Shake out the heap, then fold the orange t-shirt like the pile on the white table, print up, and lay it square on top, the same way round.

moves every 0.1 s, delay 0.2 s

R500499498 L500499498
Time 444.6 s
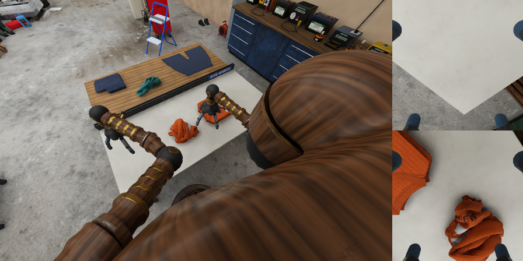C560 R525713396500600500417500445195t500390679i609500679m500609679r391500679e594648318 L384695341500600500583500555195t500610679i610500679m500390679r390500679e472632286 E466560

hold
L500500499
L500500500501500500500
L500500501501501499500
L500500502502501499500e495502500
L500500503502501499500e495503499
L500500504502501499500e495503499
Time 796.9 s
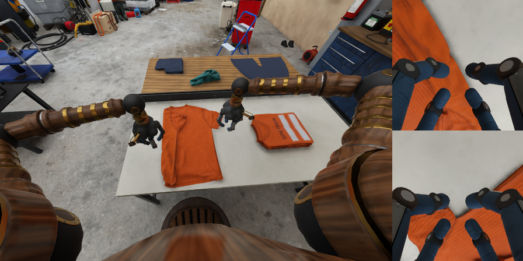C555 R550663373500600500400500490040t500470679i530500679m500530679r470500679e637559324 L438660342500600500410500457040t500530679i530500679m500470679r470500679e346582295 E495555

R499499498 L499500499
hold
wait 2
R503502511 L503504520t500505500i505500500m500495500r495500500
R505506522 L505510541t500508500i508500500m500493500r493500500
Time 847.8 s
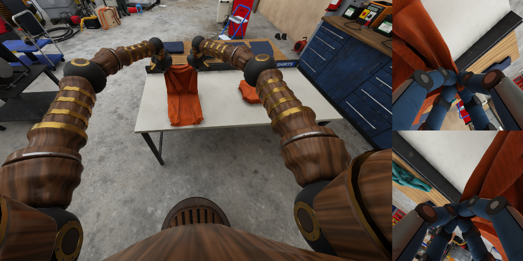C555 R501632488494575565400501491000t500492679i513499675m498511680r488502679e564562354 L442632482493575565400500490005t500512679i513499679m500487680r487498680e405559340 E495555

R507502466503499501500e532492496 L505502465503500500500e478489492
R506502465502499501500e528496496 L505502466502500500500
R505505466502500501500e524498495 L505505466502500500500
R505508467503500500500 L505508467503500500500
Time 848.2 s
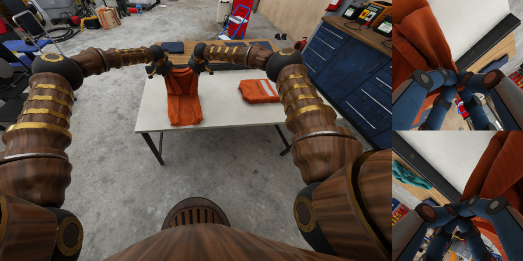C555 R503632475493572569401500490000t500492679i513499675m498511680r488502679e581557353 L444632469493572569401500490005t500512679i513499679m500487680r487498680e392552335 E495555

R505512468504500500500 L505512468504500500500
R505517468504500500500 L505518468504500501500
R505521468503500500500 L505521469504500501500
R505524469503500501500e514517495 L505523469504500500500e490516495
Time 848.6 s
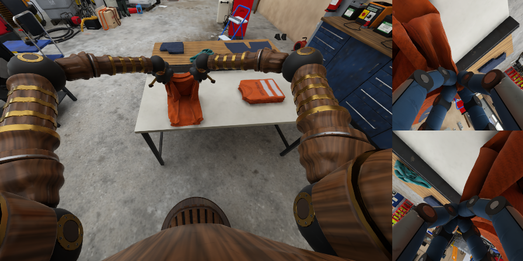C555 R505636463493569572401500490000t500492679i513499675m498511680r488502679e590557351 L446636457493569572401500490005t500512679i513499679m500487680r487498680e385553332 E495555

R505525469504500501500e513520495 L504525469504500500500e491518495
R504525468504499500500e512524495 L504525469504500501500
R504525469504500500500e510524495 L504525469504500501500
R503524469504500501500e508525495 L504524469504500500500
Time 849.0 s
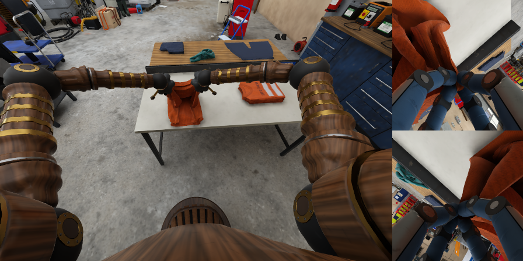C555 R507647448492564577401500490000t500492679i513499675m498511680r488502679e600566347 L448647442492563577401500490005t500512679i513499679m500487680r487498680e378561328 E495555

R503523468504500501500e511525493 L504523468504500500500
R503522466504500500500e509525493 L503522467504500501500
R503522466505500500500e507526493 L503522466504500501500
R503522466505500500500e507526492 L502522466505500501500
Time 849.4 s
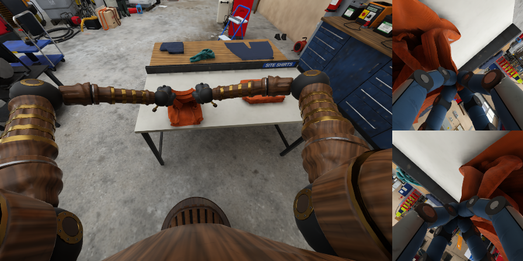C555 R508657435491559580401500489000t500492679i513499675m498511680r488502679e605576344 L449657429492559581401500490005t500512679i513499679m500487680r487498680e373571325 E495555

R502522466505500500500e505527492 L502522466505500501500
R502522467505500501500e503527492 L502522467504500500500
R501521469504500501500 L502521469504500500500
R501519472504500500500 L502520471505500501500
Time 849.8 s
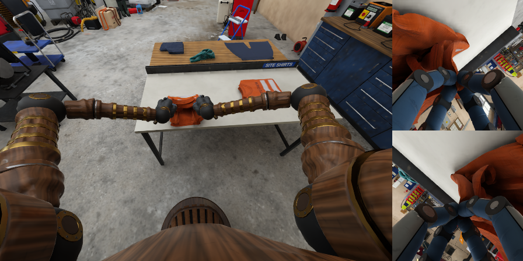C555 R509667421491553585401500489000t500492679i513499675m498511680r488502679e608588340 L450667415492553584400500490005t500512679i513499679m500487680r487498680e370582321 E495555

R502518474504500500500 L502518473505500501500
R502518475504500500500 L501517476504499501500
R501516478504501500500e497520494 L501516478504499500500e503519495
R501515480504501501500e496518495 L501516480504500500500
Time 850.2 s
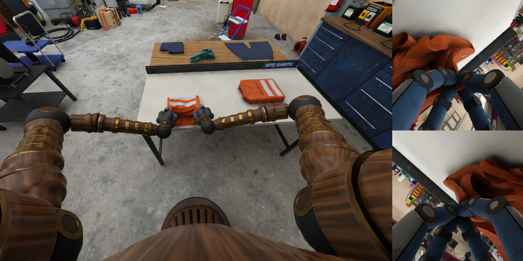C555 R510675409490547588401500489000t500492679i513499675m498511680r488502679e610598337 L451675403491547588401500490005t500512679i513499679m500487680r487498680e369593317 E495555

R501515481504500501500 L501514482504500501500
R501514483504500500500 L501513483504500501500
R500508488503500500500 L501508489
L500503495
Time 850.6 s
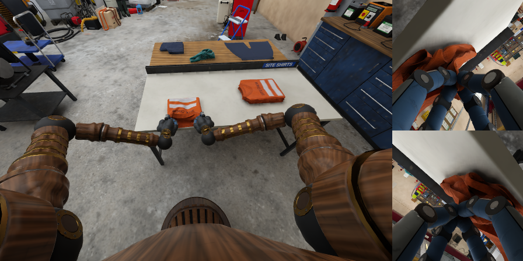C555 R510682401490542590401500489000t500492679i513499675m498511680r488502679e609605334 L451682395491542590401500490005t500511679i513499679m500487680r487498680e370600314 E495555

hold
hold
hold
hold
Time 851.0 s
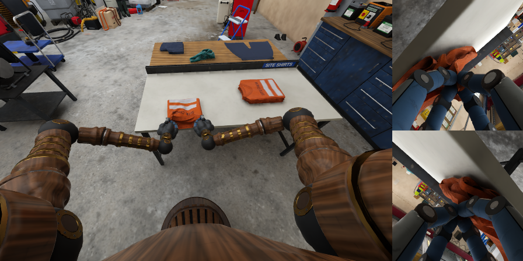C555 R510684399490540591401500490000t500492679i513499675m498511680r488502679e609606334 L451684393491541591401500490005t500511679i513499679m500487680r487498680e370601314 E495555

R500499500 L500499499
L499499500
R499500500
hold
R500499499
hold
